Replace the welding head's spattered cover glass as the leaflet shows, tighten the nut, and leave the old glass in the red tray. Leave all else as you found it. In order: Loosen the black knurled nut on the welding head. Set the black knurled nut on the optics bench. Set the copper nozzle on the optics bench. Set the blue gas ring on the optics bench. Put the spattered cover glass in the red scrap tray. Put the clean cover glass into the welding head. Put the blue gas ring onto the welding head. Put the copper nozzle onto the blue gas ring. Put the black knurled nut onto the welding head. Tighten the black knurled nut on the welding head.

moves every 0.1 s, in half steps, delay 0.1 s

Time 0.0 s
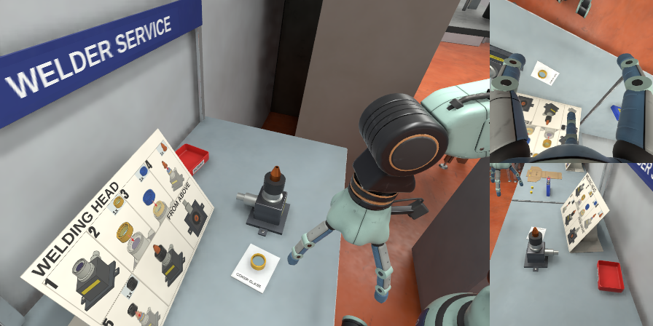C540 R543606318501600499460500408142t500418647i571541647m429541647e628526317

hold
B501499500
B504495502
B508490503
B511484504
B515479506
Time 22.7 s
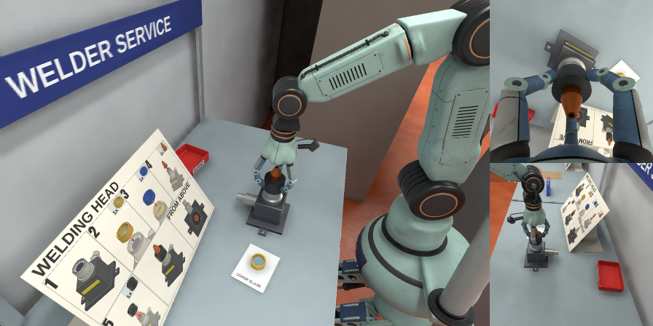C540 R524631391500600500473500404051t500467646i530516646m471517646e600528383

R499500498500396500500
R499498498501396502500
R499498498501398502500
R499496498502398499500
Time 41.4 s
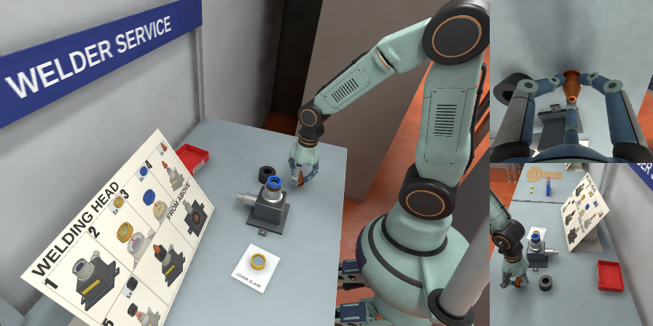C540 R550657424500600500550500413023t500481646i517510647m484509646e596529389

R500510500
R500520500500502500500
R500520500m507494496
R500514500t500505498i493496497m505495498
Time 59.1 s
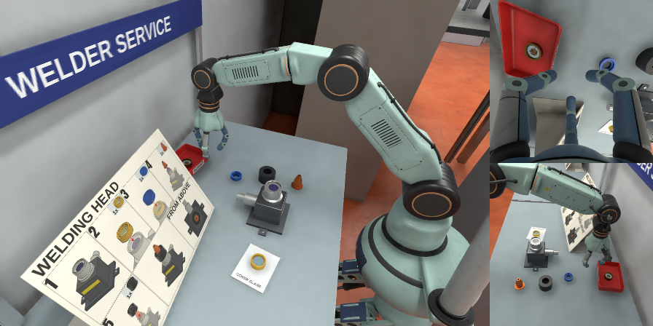C540 R477638433499600500580501441052t500466647i529517647m470517646e554557403

R562480415
R554480411
R550480406
R544478405
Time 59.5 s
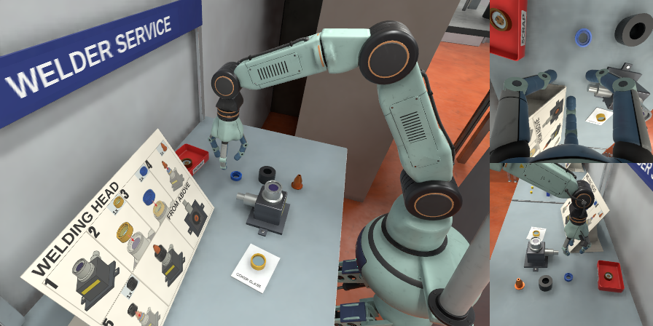C540 R491634415499600500580501441052t500466647i529517647m470517646e569542394

R539480403
R535480401499498498500
R532480400
R531482399499498498500
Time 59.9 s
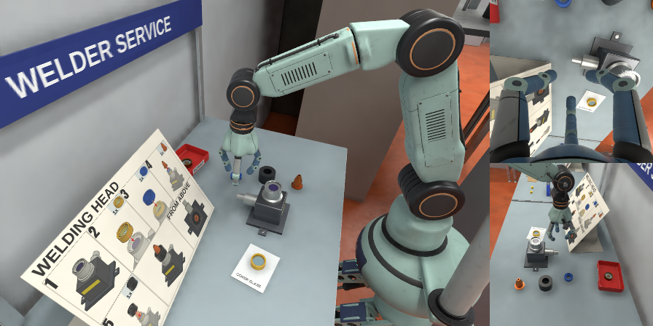C540 R500629394499600501581501441052t500466647i529517647m470517646e580535386

R530488397
R530496397497498499500
R531510399
R529524402497498499500
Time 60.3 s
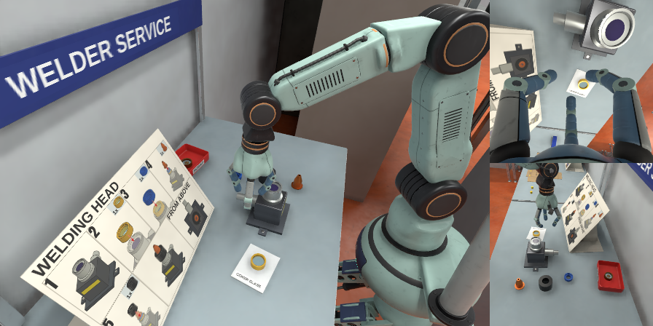C540 R507628371499600501582501442052t500466647i529517647m470517646e587531382

R526546409
R522566422499498498500
R516582444
R511590463497498499500
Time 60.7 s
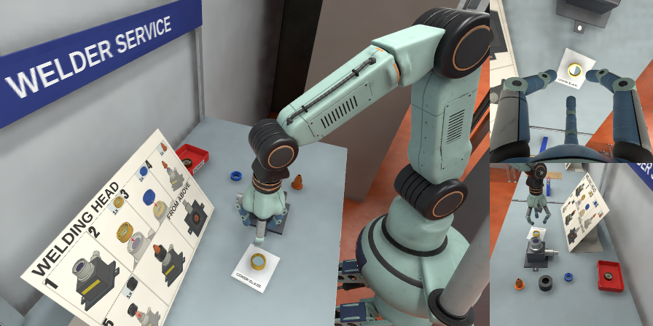C540 R513639353500600501582501443052t500466647i529517647m470517646e585532378

R505578481
R500556493
R501530497
hold
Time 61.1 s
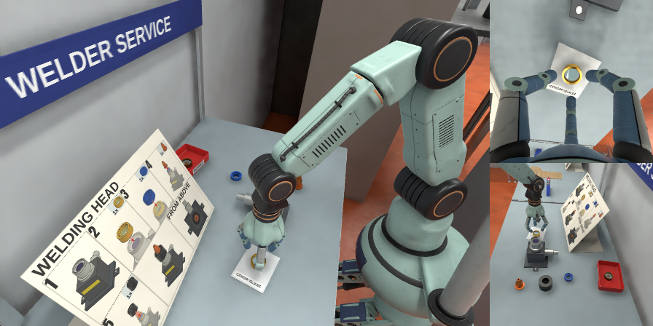C540 R514654349500600500583500444052t500466647i529517647m470517646e577536374

hold
hold
R500516500
R500530500i500499500m500501500
R500532500t500504499i495497499m505498499
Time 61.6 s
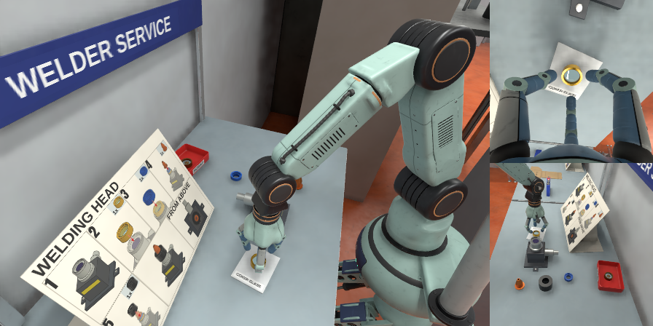C540 R514656349500600500583500444052t500466647i529517647m470517646e576537374

R500528500t500502500i499499500m502499500
R500516500t500503499i496498499m504498499
Rt500500501i501501501m500500501
hold
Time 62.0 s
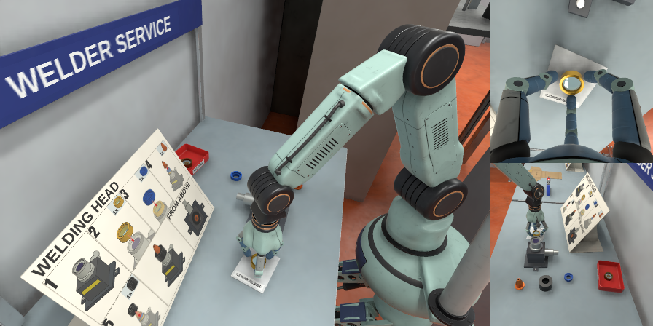C540 R514662349500600500583500444046t500468646i527515646m473516646e572538373

Rt500504501i497498501m503498501
Rt500506500i495497500
Rt500506500i495497500m505497500
Rt500506500i495497500m505497500
Rt500502499i498498499m502499499
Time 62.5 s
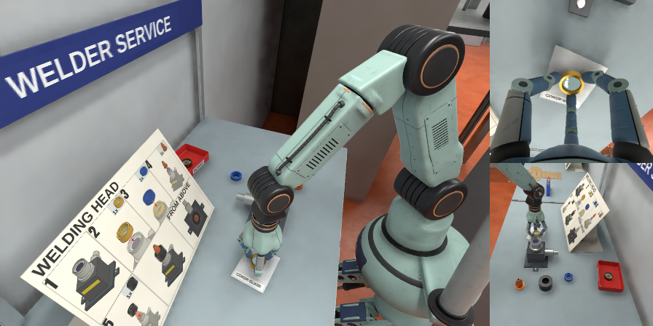C540 R514662349500600500583500444038t500474647i523514647m476514647e572538373

Rt500505498i493496497m506497497
Rt500508496i489494495m510494495
Rm510494496
hold
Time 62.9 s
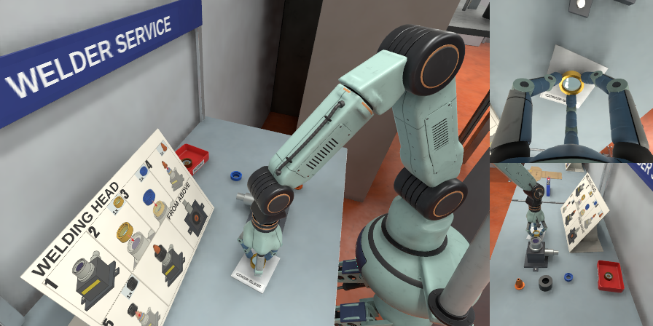C540 R514662349500600500583500444035t500475647i522513647m477513646e572538373

hold
R501480502
R502454503
R503428510
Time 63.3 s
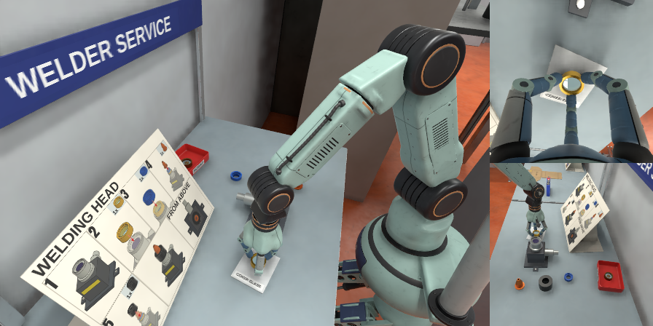C540 R514660349500600500583500444035t500475646i522513647m477513646e573538373

R506410518
R508404534
R510410550
R516422567
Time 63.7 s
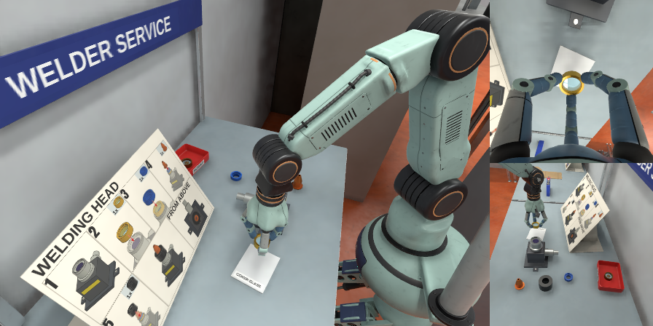C540 R515642354500600500583500444035t500475646i522513647m477513646e585532378

R518434579
R522446589
R523458595
R523474600
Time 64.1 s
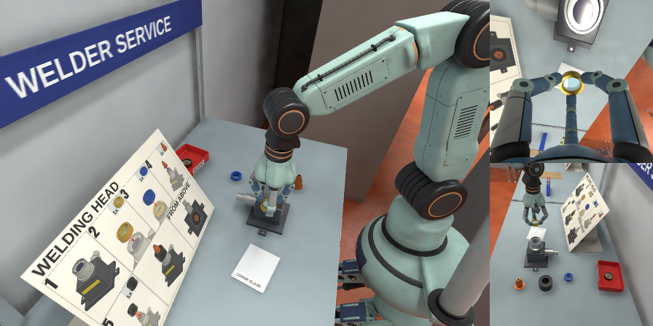C540 R519626370500600499583500444035t500475646i522513647m477513646e598528382

R523492595
R516516567
R508532537
R502524515
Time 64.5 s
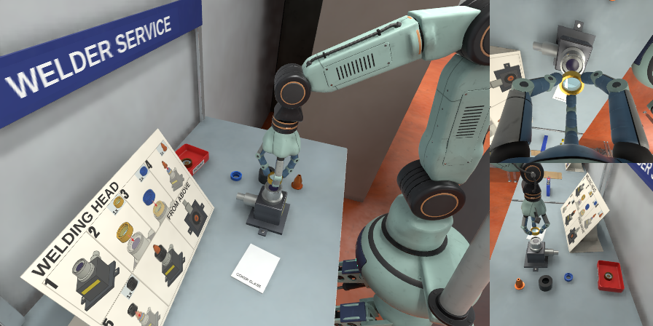C540 R524624389500600499583500444035t500475646i522513647m477513646e603527383

hold
hold
hold
R500512500
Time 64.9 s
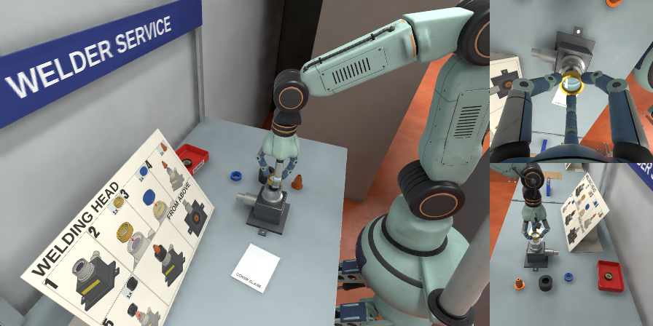C540 R524627391500600499583500444035t500475646i522513647m477513646e602527383

R501524502
R499522503
R498516501
R500512500
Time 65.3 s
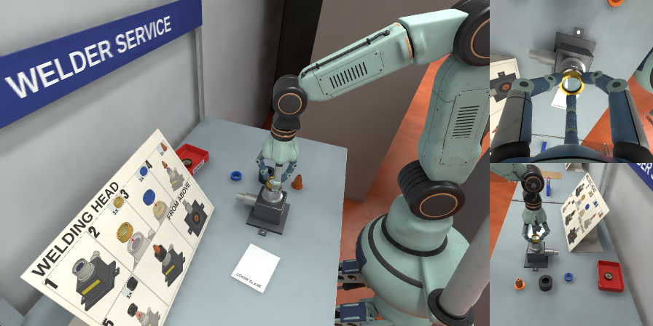C540 R524631391500600500583500444035t500475646i522513647m477513646e600528383

R502512499t500505498i492495496m508496497
Rt500501500i497498499m503499499
Rt500499500i501500500m499500500
Rt500497500i503502500m497502500
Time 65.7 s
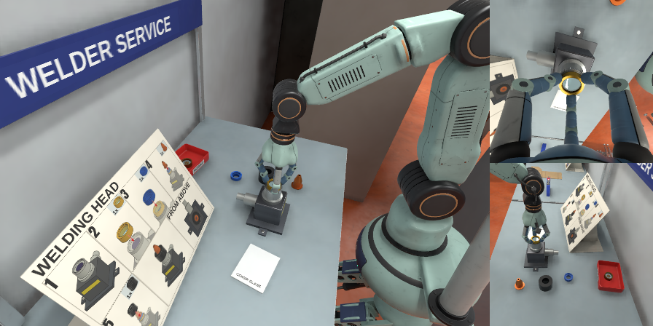C540 R524633391500600500583500444036t500475646i522513646m477513646e600528384

Rt500495500i505503500m496502500
Rt500494500i506503500m495503500
Ri504502500m497502500
Rm499501500
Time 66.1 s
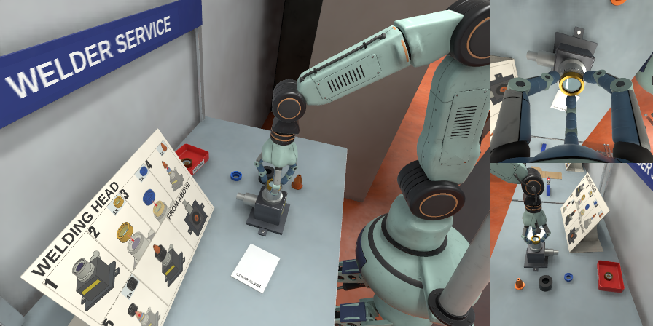C540 R524633391500600500583500444046t500469646i527516646m473515646e599528384

hold
hold
R500480500
R496458505500502500500t500499500i501500500m499501500
R485448525500506500500
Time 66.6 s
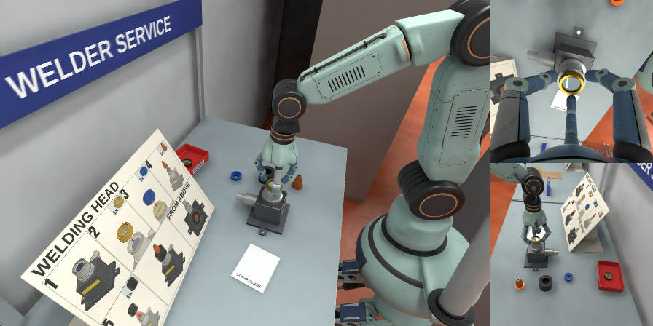C540 R524632391500600500583500444050t500467646i529517646m472516647e600528383

R469450550502508499500t500499500
R454472568502510499500
R448498579500510500500
R448518581500508500500
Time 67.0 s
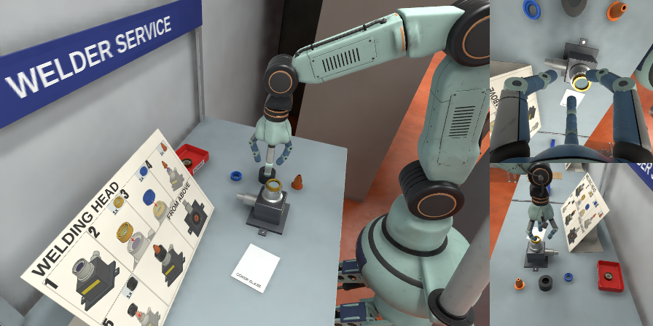C540 R518622401500600500579500439051t500466646i529517646m471517647e597528384

R450528580500506500500
R450540578501508502500
R453550571503508501500
R459564561503508501500
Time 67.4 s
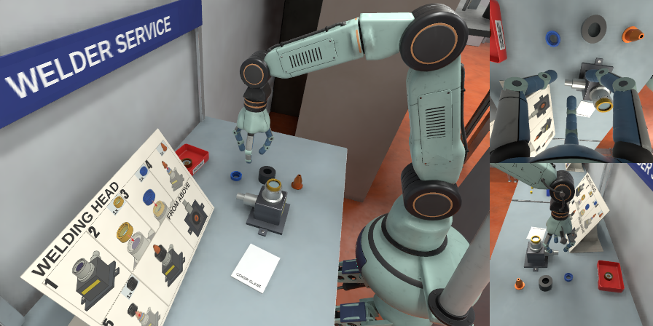C540 R506628418500600499576499435052t500466646i529517646m471517647e583534391

R466576550501508502500
R475588537501508502500
R484588523503508501500
R491574512503506501500
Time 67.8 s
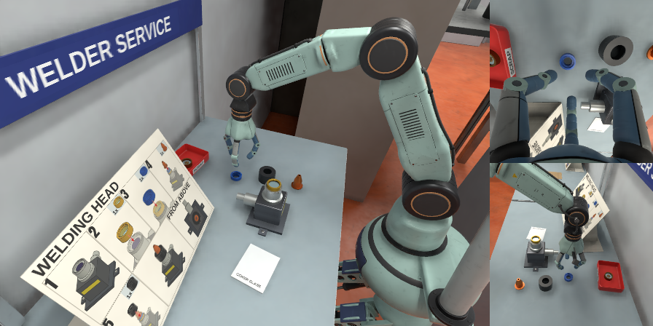C540 R499644429501600499571499430052t500466646i529517647m471517647e570543398

R498552504501504502500
R501526502
hold
hold
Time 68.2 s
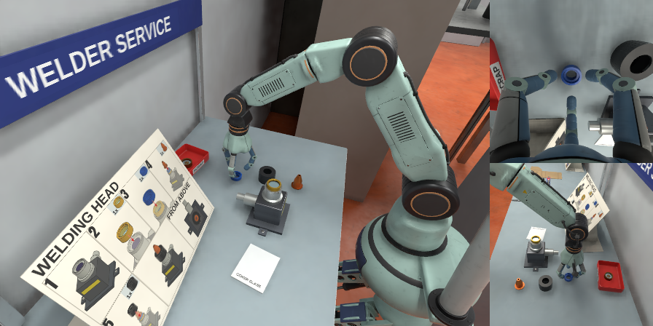C540 R497656431500600500569500428052t500466646i529517647m471517647e565547401

hold
R499516498
R499530498i499500500m501499500
R499534498t500504499i495497499m505497499
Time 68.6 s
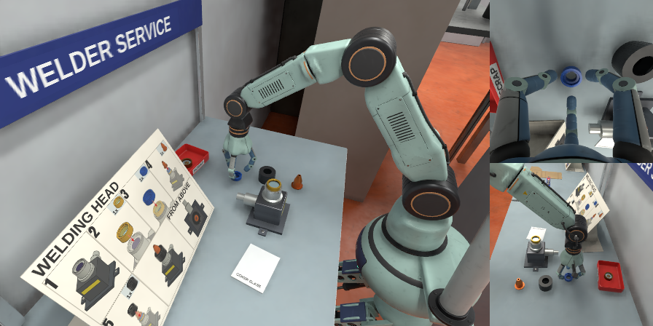C540 R497659431500600500569500428052t500466646i529517647m471517647e564548401

R499528498t500500501i499500500m500499500
R500516500t500503500i496498499m504497499
Rt500500501i501501500m499500500
hold
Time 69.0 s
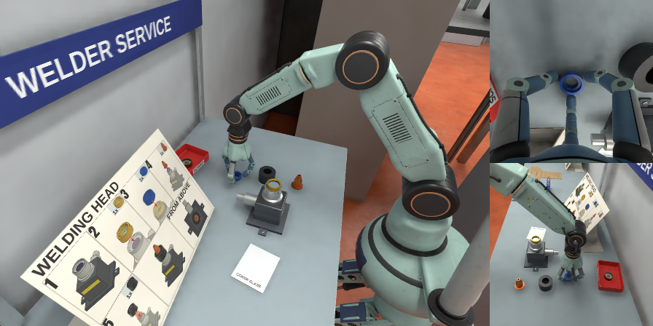C540 R497663431500600500569500428045t500468647i526515646m474515646e562549402

Rt500505500i497498501m503498501
Rt500506500i492495501m505497501
Rt500506499i496498500m504498500
Rt500506500i495497500m505497500
Rt500503499i496498498m504498498
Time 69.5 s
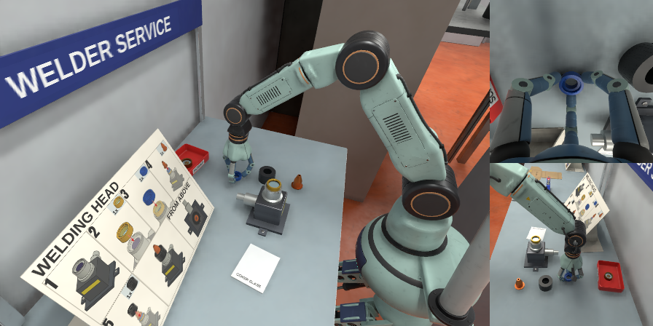C540 R497663431500600500569500428037t500474647i523513647m476513647e562549402

Rt500506497i491495496m508495496
Rt500505497i492495496
Ri493496497m507496497
Rm507497498
hold
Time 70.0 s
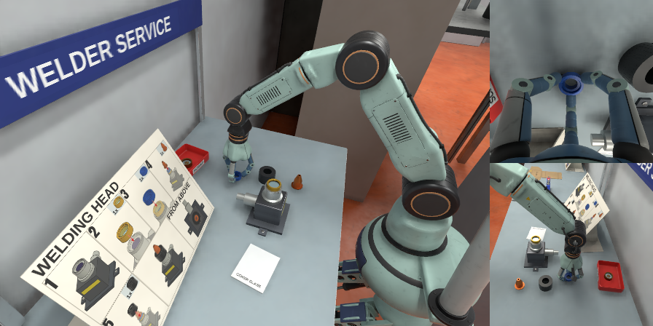C540 R497663431500600500569500428035t500474646i522512646m477512646e562549402

hold
R500482500
R501460497
R505434493
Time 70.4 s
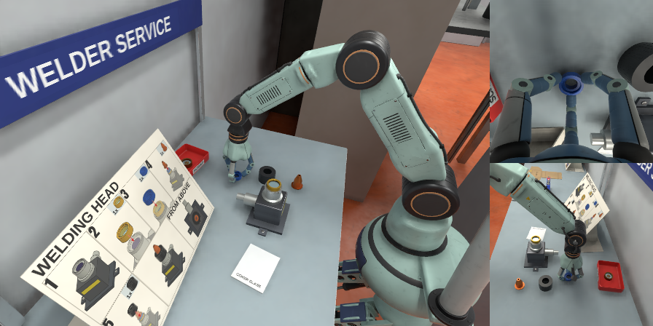C540 R497661431500600500569500428035t500474646i522513646m477513646e563549402

R510416485
R515410475
R523414464t500506498i492495497m509495497
R532420451t500507498i491495496m510495496
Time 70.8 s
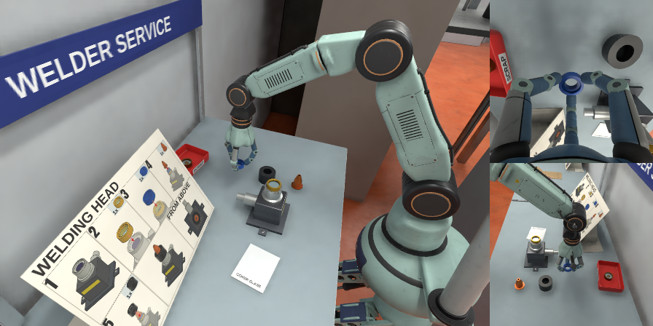C540 R499645428500600500569500428035t500474646i522513646m477513646e571542397

R539430443m510494496
R542440434i490495496
R546450427
R548458423t500508497m510495496
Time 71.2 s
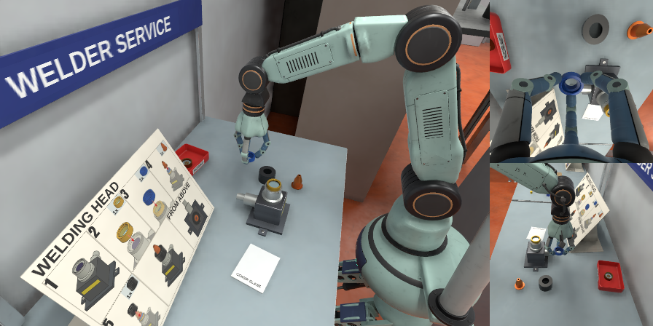C540 R508629416499600501569501428035t500474646i522512646m477512646e584533390

R550464422
R552478421
R549494425
R533514449
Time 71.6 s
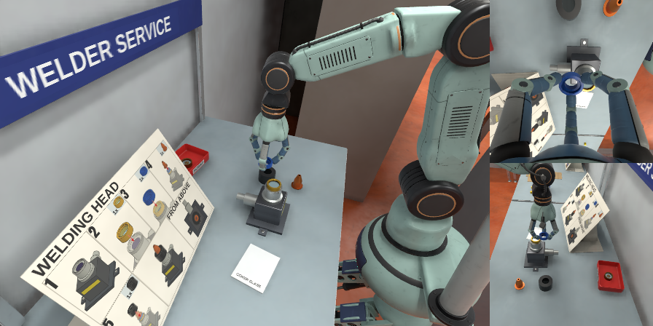C540 R519621399500600501569501428035t500475646i521513646m477513646e600528384

R516528472
R505522488t500506498i493495497m509495497
Rt500505499i494496498m507496498
hold
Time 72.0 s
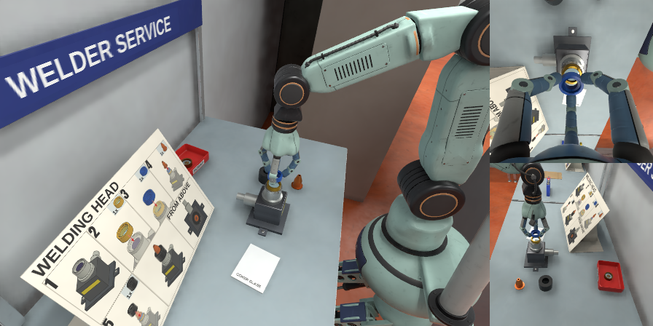C540 R524625391500600501569500428035t500475646i522512646m477513646e603527383

Rm507496497
R500502500
R501512502
R501520502
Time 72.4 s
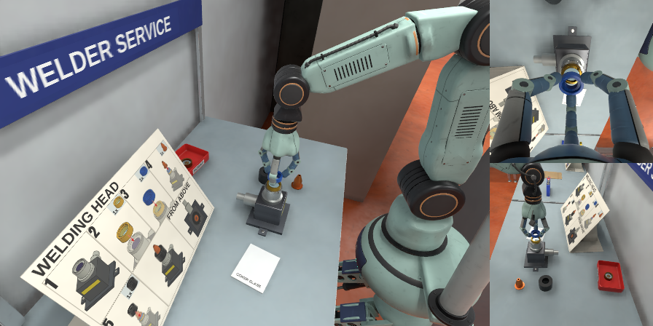C540 R524625391500600500569500428035t500474647i522512647m477513646e603527383

R501520502
R500514500
R500512500
R500512500t500504498i495497498m505497498
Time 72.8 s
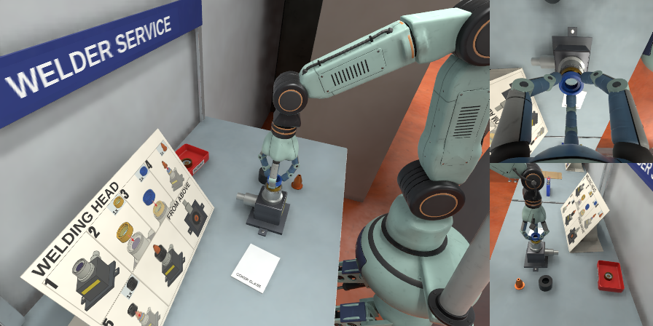C540 R524629391500600500569500428035t500474647i522512647m478513646e602527383

Rt500501499i498499499m502499499
R500502500t500499500i501501500m499501500
Rt500497500i503502500m497502500
Rt500495500i504502500m496502500
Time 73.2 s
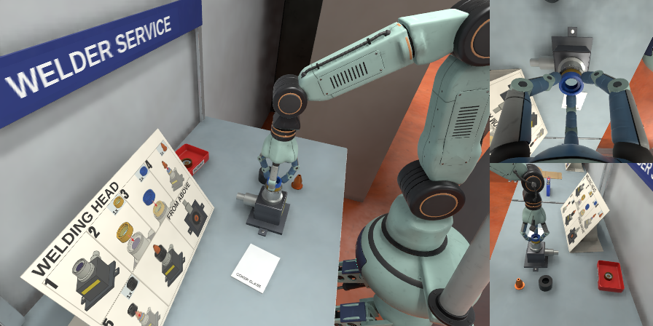C540 R524630391500600500569500428038t500473647i523513647m476513646e601528383

Rt500494500i505503500m495503500
Rt500496500i503502500m497502500
hold
hold
hold
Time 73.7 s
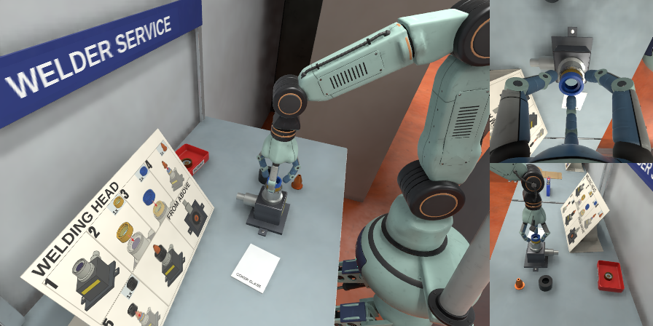C540 R524630391500600500569500428049t500467647i528516647m472516646e601528383

R500478500
R504456502500502500500t500504500i497499500m503498500
R520446523500506500500t500503499i495498499m504498499
R539450547500512500500t500503500i498499500m503499500
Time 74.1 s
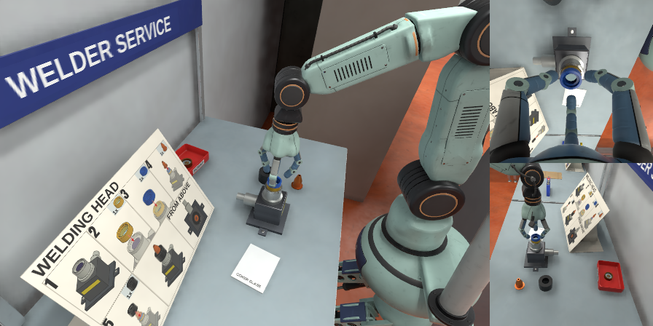C540 R525624392500600500568500427046t500469647i527515647m473515646e603527383

R553476564500514500500t500503499i497498499m503498499
R561506573500512500500t500499500i501500500m499500500
R560528576502510499500t500502499i496497499m504498499
R558540572502510499500t500500501i501500501m499500501
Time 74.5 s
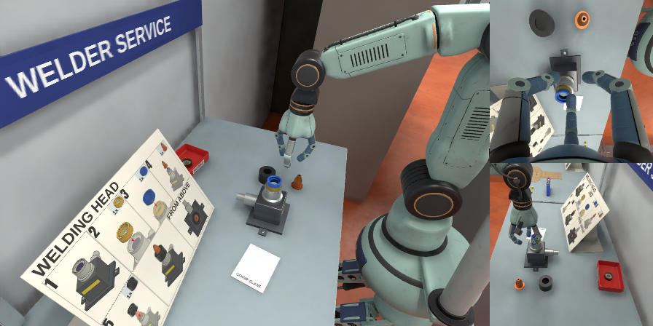C540 R536621407499600499561500421041t500471646i524514646m475514646e612526380

R554554566501510497500t500500501i501501501
R549566560502510499500
R537580548502510499500i501501500
R525586532502510499500
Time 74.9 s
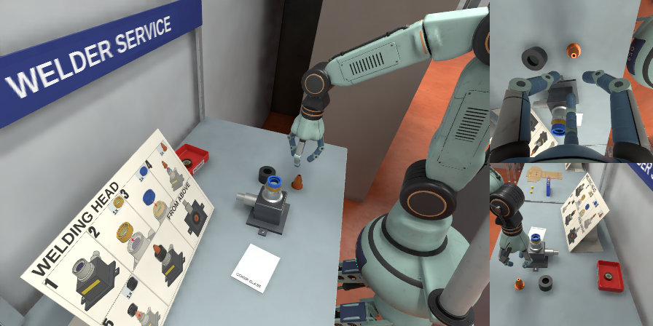C540 R547634421499600499555500416041t500471647i525514647m475514647e610526379

R515574517502508499500
R507554508
R503528501503502501500
R502510499
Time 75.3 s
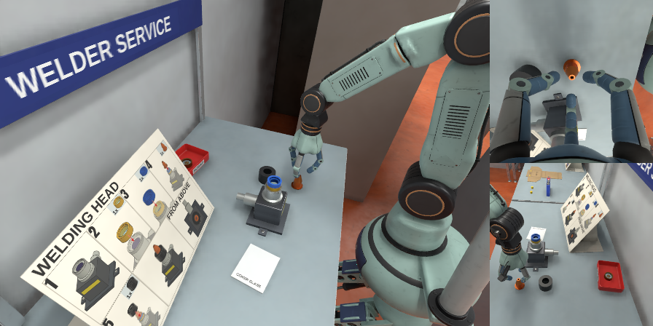C540 R550648424500600500551500414042t500471647i525515647m475514647e602527384

hold
hold
R499516498
R499534498
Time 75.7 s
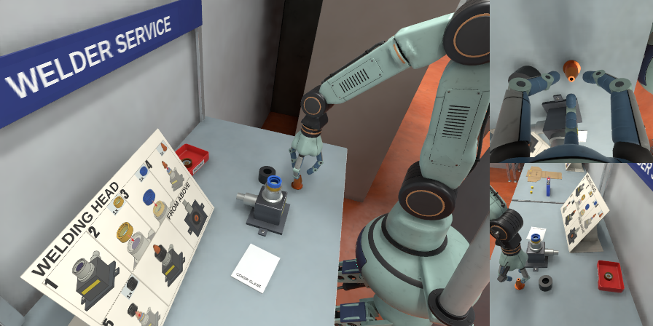C540 R550649424500600500550501414042t500471647i525515647m475514647e602527384

R498544501
R500548500t500501500i499499500m501500500
R500540500500500500500t500504498i495497498m506497498
R500528500t500501500i499500500m501500500
